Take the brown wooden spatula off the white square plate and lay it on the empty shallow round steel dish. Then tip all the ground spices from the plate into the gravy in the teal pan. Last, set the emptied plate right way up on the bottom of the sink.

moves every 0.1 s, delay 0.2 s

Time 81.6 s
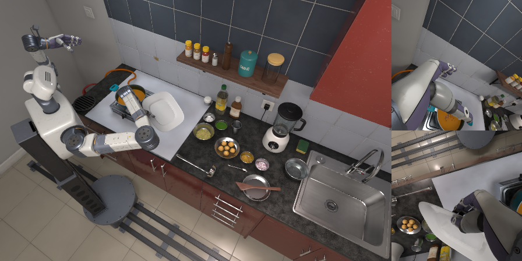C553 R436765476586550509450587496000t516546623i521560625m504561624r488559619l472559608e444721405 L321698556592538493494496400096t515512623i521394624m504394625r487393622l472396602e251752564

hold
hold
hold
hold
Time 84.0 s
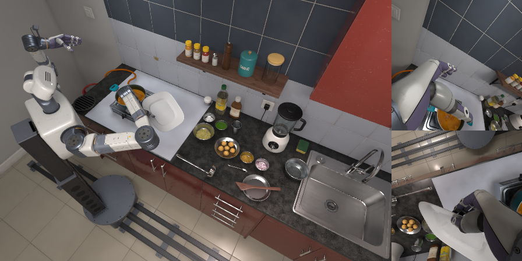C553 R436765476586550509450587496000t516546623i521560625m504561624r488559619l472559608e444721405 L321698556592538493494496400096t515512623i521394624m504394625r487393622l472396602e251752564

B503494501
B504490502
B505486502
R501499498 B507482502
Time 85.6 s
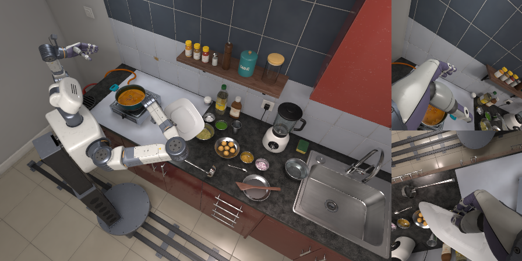C553 R475765458586550513451587493000t515546623i521559625m504561624r488559619l472559608e488721386 L357698534592538496498496400096t515512623i521394624m504394625r487393622l472396602e288752537

B520441508
B520439508
B521436508
B521435508
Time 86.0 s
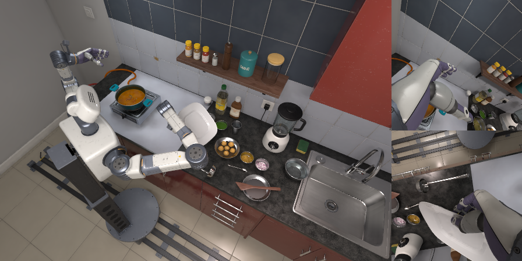C553 R497765448586550515451587492000t515546623i521560625m504561624r488559619l472559608e512721376 L377698521592538499500496400096t515512623i521394624m504394625r487393622l472396602e309752522

B521433509
B521431509
B521429509
B521428510
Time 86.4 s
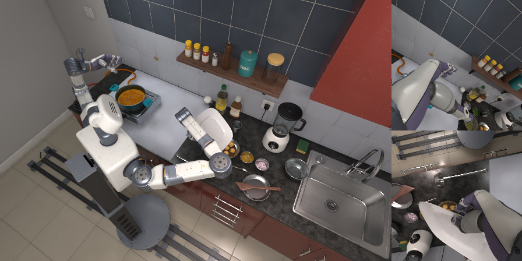C553 R522765436585550517451587491000t515546623i521560625m504561624r488559619l472559608e539721365 L399698506592538501503496400096t515512623i521394624m504394625r487393622l472396602e332752505

B521427510
B520426510
B519425510
B519424510
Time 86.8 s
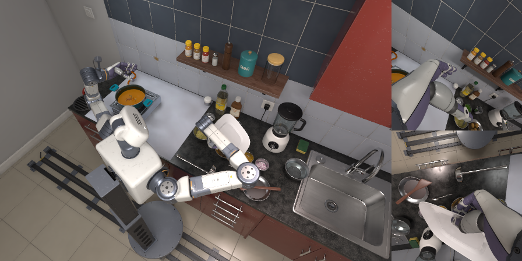C553 R548765424585550519451587490000t515546623i521560625m504561624r488559619l472559608e567721353 L424698490592538504506496400096t515512623i521394624m504394625r487393622l472396602e356752487

B519425509
B519425509
B518426510
B517425510
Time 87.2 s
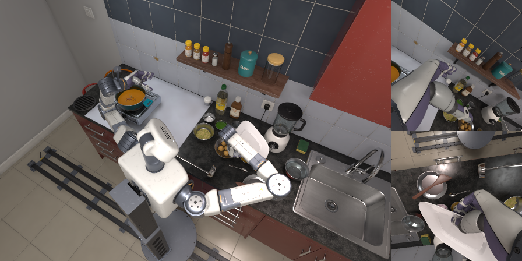C553 R575765411584550522452587488000t515546623i521560625m504561624r488559619l472559608e597721340 L449698473592538506508496400096t515512623i521394624m504394625r487393622l472396602e382752469

B516426510
B515428509
B515429509
B514431509
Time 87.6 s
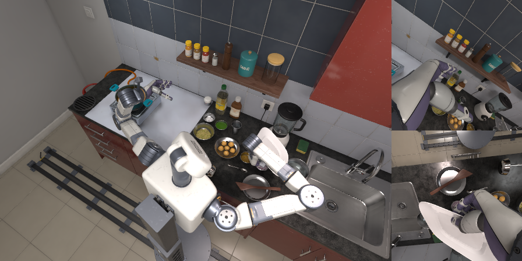C553 R602765398583550524452587487000t515546623i521560625m504561624r488559619l472559608e625721328 L474698457592538509511496401096t515512623i521394624m504394625r487393622l472396602e407752450

B513432509
B512433508
B511436508
B511439508
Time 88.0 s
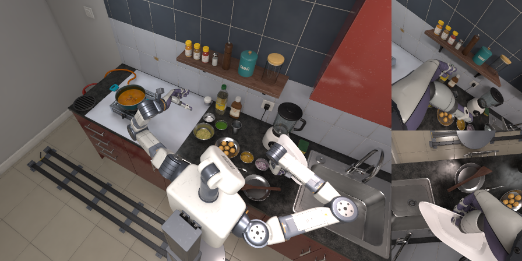C553 R627765387583550526452587486000t515546623i521560625m504561624r489559619l472559608e652721317 L498698442592538511514496401096t515512623i521394624m504394625r487393622l472396602e430752433

B510441508
Rr500493497 B509443507
B508446507
B507449506
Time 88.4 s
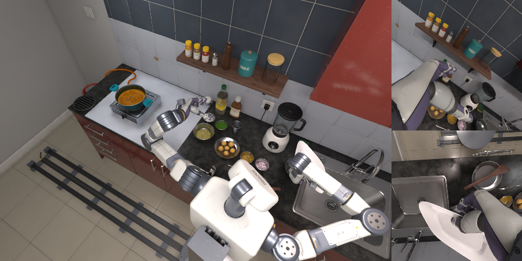C553 R649765376582550528453587484000t515546623i521560625m504561624r488559619l472559608e674721308 L518698428591538514516496401096t515512623i521394624m504394625r487393622l472396602e450752419

B507451506
B506455506
B505459506
Rm501489494 B505462505
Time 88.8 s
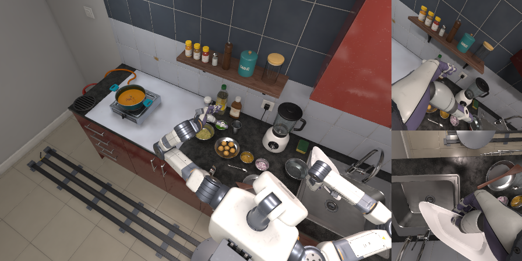C553 R667765367581550530453587484000t515546623i521560625m504561624r488559619l472559608e693721300 L535698417591538515518496402096t515512623i521394624m504394625r487393622l472396602e466752407

B505466504
B504469504
B503473503
B502477503
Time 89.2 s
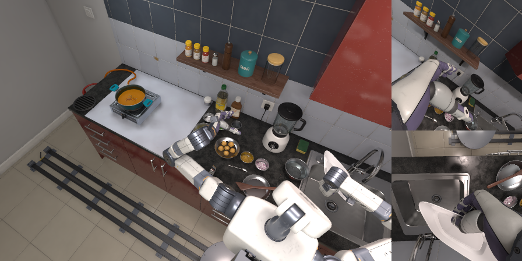C553 R679765361581550531453587483000t515546623i521560625m504561623r488559619l472559608e706721294 L547698409591538517520496402096t515512623i521394624m504394625r487393622l472396602e478752398

B502480502
B502484502
B501489502
B501494501
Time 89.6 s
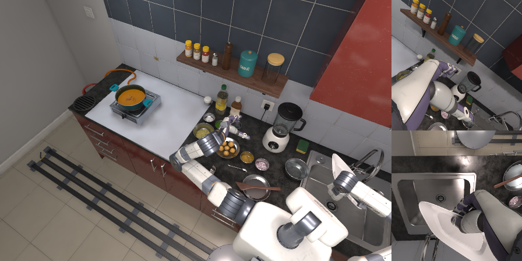C553 R687765357581550532453587483000t516546623i521560625m504561623r488559619l472559608e713721291 L554698404591538517520496402096t515512623i521394624m504394625r487393622l472396602e485752393

hold
hold
hold
hold
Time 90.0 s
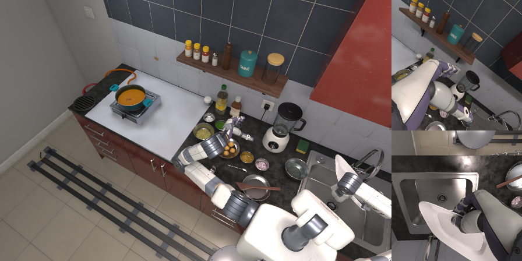C553 R689765356581550532453587482000t515546623i521560625m504561623r488559619l472559608e715721290 L556698403591538518521496402096t515512623i521394624m504394625r487393622l472396602e486752392

hold
hold
hold
hold
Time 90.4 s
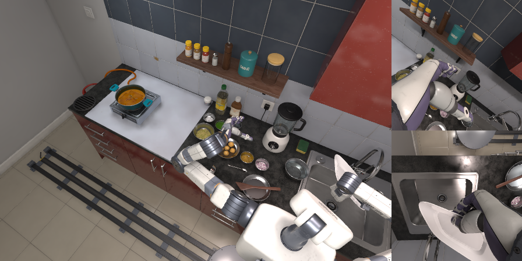C553 R689765356581550532453587482000t515546623i521560625m504561623r488559619l472559608e715721290 L556698403591538518521496402096t515512623i521394624m504394625r487393622l472396602e486752392

hold
hold
hold
hold
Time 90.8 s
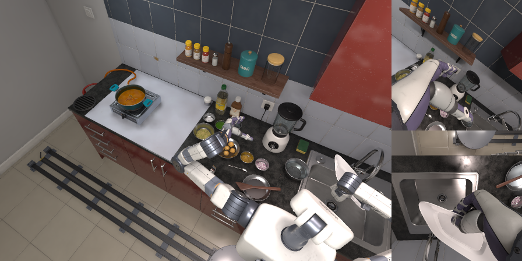C553 R689765356581550532454587482000t515546623i521560625m504561623r488559619l472559608e715721290 L556698403591538518521496402096t515512623i521394624m504394625r487393622l472396602e486752392

hold
hold
hold
hold
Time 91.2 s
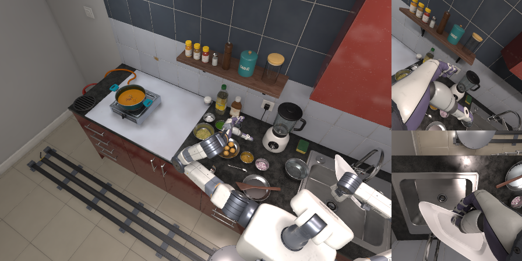C553 R689765356581550532453587482000t515546623i521560625m504561623r488559619l472559608e715721290 L556698403591538518521496402096t515512623i521394624m504394625r487393622l472396602e486752392

hold
hold
hold
hold
